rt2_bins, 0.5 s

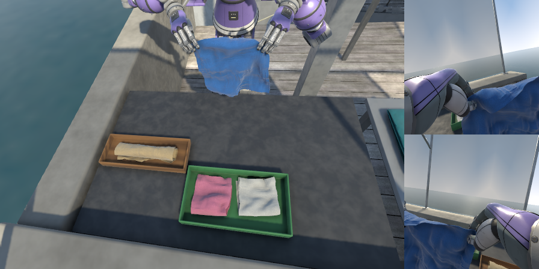R 558 -100 1162, 40 53 -75, 88 0 47, 0, tips 15 46 121, 22 56 125, 4 56 124, -13 53 122. L 559 132 1161, 41 -47 -78, -88 0 -47, 0, tips 15 -45 122, 21 -58 125, 4 -59 125, -12 -54 122. Base. Camera 1219 77 1647, -50 -17 -85, -15 98 -11

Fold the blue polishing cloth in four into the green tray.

0 128 129 128 128 128 128 255 128 128 128 128 128 128 128 128 128 128 128 128 128 128 128 128 128 128 255 128 128 128 128 128 128 128 128 128 128 128 128 107 109 128
